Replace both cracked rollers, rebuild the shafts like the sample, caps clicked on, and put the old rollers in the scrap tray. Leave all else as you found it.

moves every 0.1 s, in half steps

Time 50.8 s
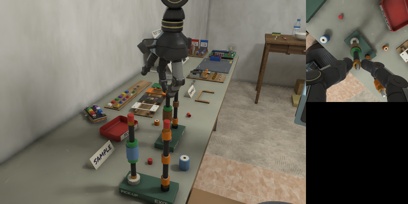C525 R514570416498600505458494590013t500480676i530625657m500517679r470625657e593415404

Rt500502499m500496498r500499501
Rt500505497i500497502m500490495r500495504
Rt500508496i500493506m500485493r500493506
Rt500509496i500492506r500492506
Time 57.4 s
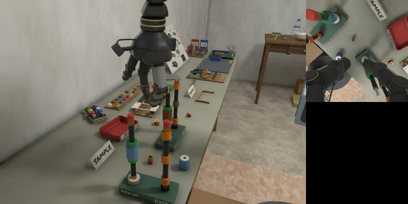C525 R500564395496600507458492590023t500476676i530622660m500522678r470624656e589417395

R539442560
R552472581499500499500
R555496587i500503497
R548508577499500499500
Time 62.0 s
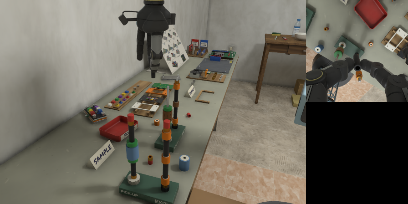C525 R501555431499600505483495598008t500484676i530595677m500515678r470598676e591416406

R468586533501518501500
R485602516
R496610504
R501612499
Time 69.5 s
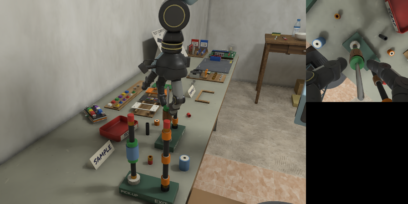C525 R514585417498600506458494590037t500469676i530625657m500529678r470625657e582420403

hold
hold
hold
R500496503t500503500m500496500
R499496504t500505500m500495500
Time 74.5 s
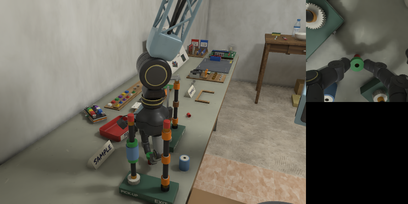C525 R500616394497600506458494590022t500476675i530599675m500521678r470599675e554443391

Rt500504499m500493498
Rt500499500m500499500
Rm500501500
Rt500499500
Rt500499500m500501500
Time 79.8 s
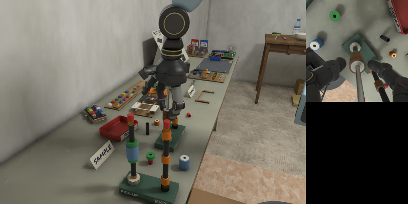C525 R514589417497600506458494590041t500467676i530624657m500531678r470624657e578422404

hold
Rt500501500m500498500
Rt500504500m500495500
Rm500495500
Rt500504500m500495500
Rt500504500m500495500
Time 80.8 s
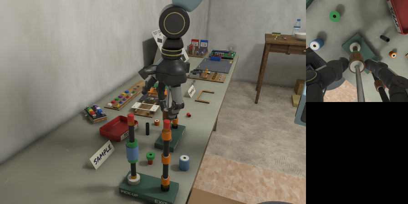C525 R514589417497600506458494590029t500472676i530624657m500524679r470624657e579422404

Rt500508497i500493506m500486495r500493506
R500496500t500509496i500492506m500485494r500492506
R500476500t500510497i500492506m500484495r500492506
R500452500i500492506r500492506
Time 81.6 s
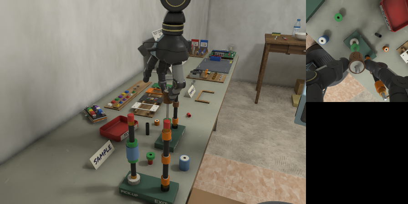C525 R514570417497600506458494590026t500473676i530606670m500523678r470606670e592415404

R500414500i500492505r500492505
R500416500i500491504r500491504
R493430504
R485450510i500495502r500495502
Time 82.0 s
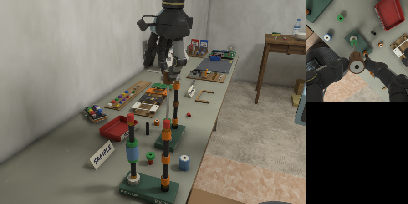C525 R513554417497600506458494590026t500473676i530596675m500523678r470596675e603411403

R471484516499510499500
R462514522499520499500
R442544530500526500500
R428560539500530500500
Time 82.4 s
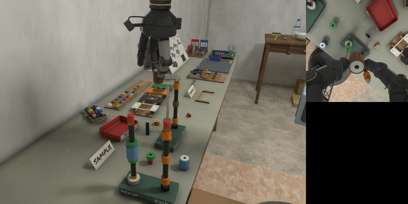C525 R504558422498600506471494595026t500473676i530595676m500523678r470595676e596413404

R421570543500532500500
R421570543500532500500
R423570542501530501500
R421570543501530501500
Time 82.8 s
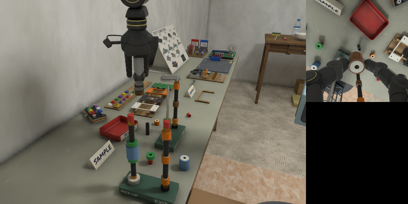C525 R488572431500600506492494600026t500473676i530594676m500523678r470595676e575425406

R421570543500532503500
R421570543500532503500
R428570539500532503500
R437574533501532501500
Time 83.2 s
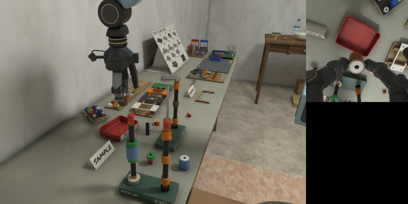C525 R473587439502600506515494599026t500473676i530594676m500523678r470595676e557439408

R451580525501522501500
R466584517
R482570510500502503500
R493548504
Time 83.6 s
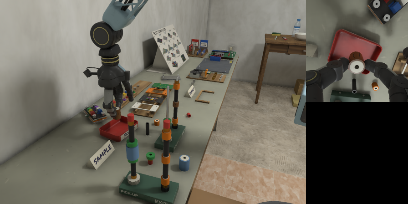C525 R466602442502600506522494597026t500473676i530594676m500523678r470595676e546453410

R499522501
hold
hold
hold
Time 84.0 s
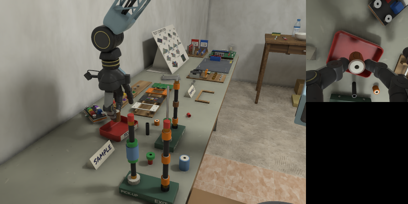C525 R466604442501600506522494597026t500473676i530594676m500523678r470595676e544454411

hold
R500516500
R499534501
R499548501
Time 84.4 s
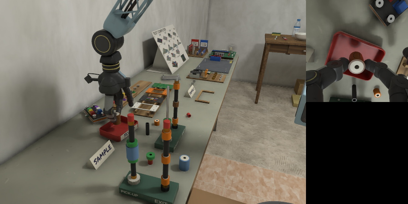C525 R466608442501600506522494597026t500473676i530594676m500523678r470595676e543456411

R499548501
R500536500
R500524500
R500510500
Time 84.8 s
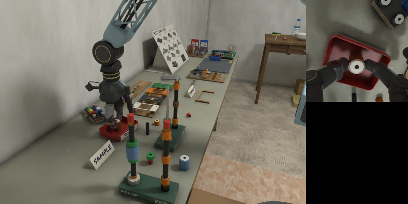C525 R466615442502600506522494597026t500473676i530594676m500523678r470595676e540461412

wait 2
Rt500507498m500488496
Rt500502499m500496499
Rt500499500m500501500
hold
Rt500499500m500501500
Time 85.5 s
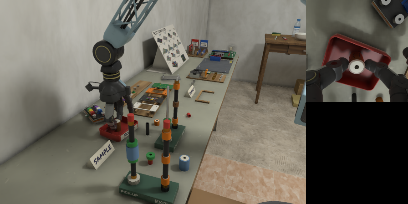C525 R466615442501600506522494597029t500472676i530594676m500524679r470595676e540461412

Rt500499500
Rt500497500m500503500
Rt500492500i500510495m500508500r500510495
Rt500494500i500517491r500517491
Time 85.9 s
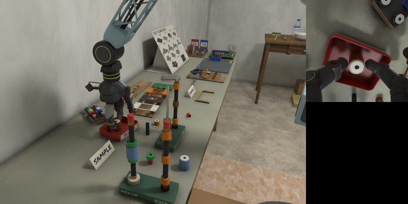C525 R466615442501600506522494597035t500469676i530596675m500527679r470596675e540461412

Rt500496500i500517491m500504500r500517491
Rt500499500i500516490r500516490
Rt500501500i500514490r500514490
R500500500i500511491r500511491
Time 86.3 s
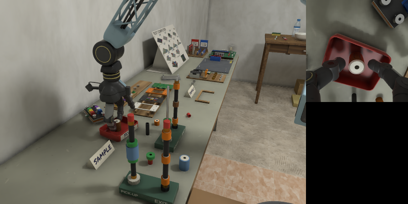C525 R466615442501600506522494597043t500465676i530617663m500532679r470618663e540461412

Ri500507494
hold
Ri500504496r500505496
Rr500503497
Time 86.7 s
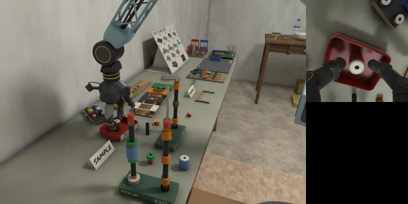C525 R466615442501600506522494597042t500466676i530622660m500532679r470621660e540461412

Rr500504496
R500494500i500503497
R500486500
R500472500
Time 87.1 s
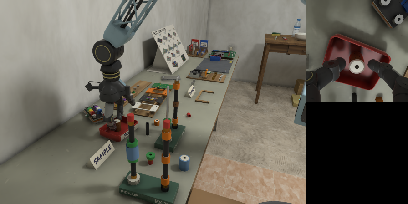C525 R466614442501600506522494597042t500466676i530621660m500532679r470625657e540460411

R500460500
R503440500i500503497
R506418497
R513398490
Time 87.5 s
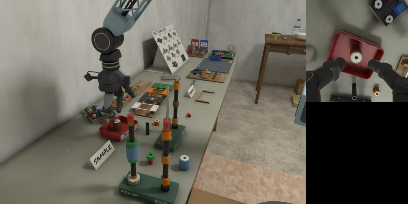C525 R466603442501600506522494597042t500466676i530620661m500532679r470625657e545453410

R522394480i500503497
R535400470500504500500
R545406460499508499500i500503497
R555416450500512497500i500503497
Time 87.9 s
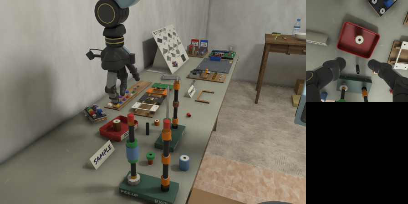C525 R473582437500600506525494597042t500466676i530619662m500532679r470625656e558439405

R561428443500514497500i500503497
R568440435500516497500i500507494e573442468
R573448434499516499500e575444472
R576452434499514499500
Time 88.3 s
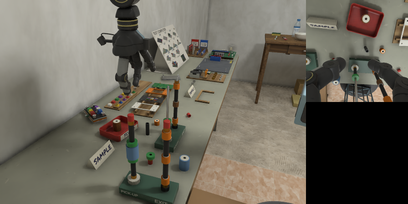C525 R486569424501600506535494594042t500466676i530622660m500532679r470625656e572427399

R577454430500512497500i500503497
R577454430500514497500
R575454428500514497500
R577456430499514499500
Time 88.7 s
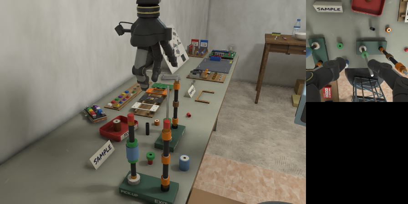C525 R501560410502600505544494590042t500466676i530624657m500532679r470625656e589417393

R578462428499514499500
R578476428500516497500
R578498428500518497500
R570530434500516497500
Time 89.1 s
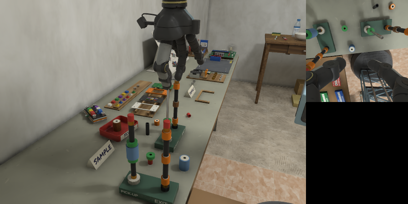C525 R517555396503600505553494584042t500466676i530625657m500532679r470625656e604411391

R557564447499510499500
R539588463
R524604478
R510610490
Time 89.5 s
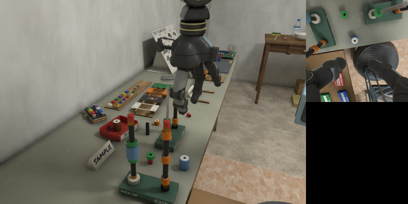C525 R526570388503600505557494582042t500466676i530625657m500532679r470625656e599413386

R503612497500500500500
R500610500
R501602501
R500584500
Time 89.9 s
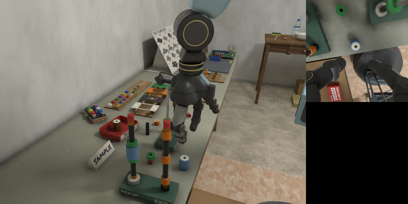C525 R527593387504600505557494582042t500466676i530625657m500532679r470625656e581423381

R500560500
R500534500
R501514501
hold
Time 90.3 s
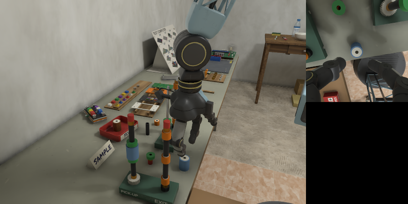C525 R527601387504600505557494582042t500466676i530625657m500532679r470625656e574428380

hold
R500500500
R500502500
R499512501
R497524503
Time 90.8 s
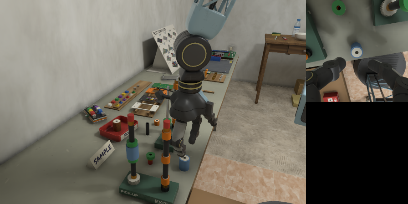C525 R526602387503600505557494582042t500466676i530625657m500532679r470625656e573428380

R496540504
R496548504
R499550504
R499542501
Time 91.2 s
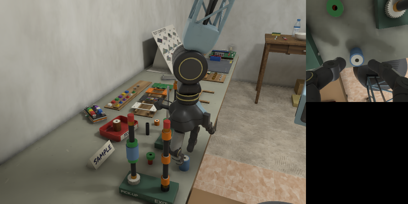C525 R526611388504600505557494582042t500466676i530625657m500532679r470625656e566434380

R500530500
R500520500
hold
hold
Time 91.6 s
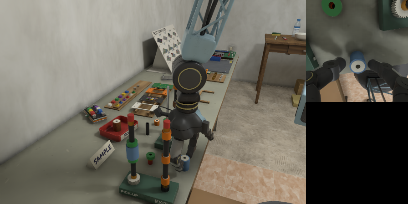C525 R526616388503600505557494582042t500466676i530625657m500532679r470625656e562437380

R501500501
hold
hold
Rt500503500m500495499
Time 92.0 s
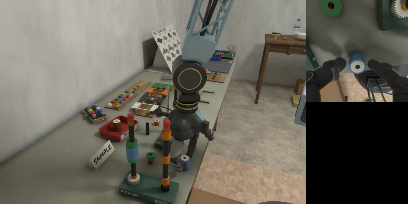C525 R526616388503600505557494582042t500466676i530625657m500532679r470625656e562437380

R500498503t500505500m500494499
Rm500494500
R500500503t500505500m500495500
Rt500505500m500495500
